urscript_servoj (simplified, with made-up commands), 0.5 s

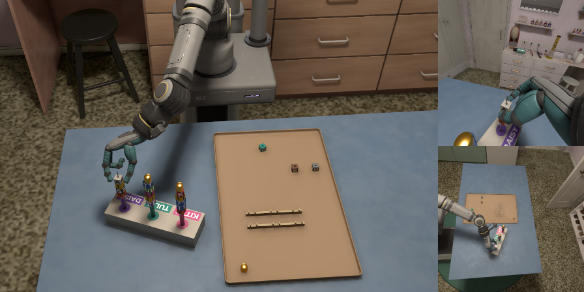R joints 4 34 -15 83 132 -39 -48, 604 -245 986, 56 -12 -82, -21 -98 0, 13, tips 13 21 105, 13 58 106, 5 36 62. Torso joints 515. Base. Camera 1371 -81 1852, -70 5 -71, 8 100 0
servoj([0.0679, 0.5967, -0.2563, 1.4555, 2.3022, -0.6842, -0.8305])
rq_move(213)
set_thumb([0.013, 0.021, 0.105])
set_index([0.013, 0.058, 0.106])
set_middle([0.005, 0.036, 0.062])
set_torso([0.515])
set_base([0.000, 0.000, 0.0000])

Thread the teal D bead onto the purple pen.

servoj([-0.0491, 0.3711, -0.2808, 1.7740, 2.1710, -0.6605, -0.7114])
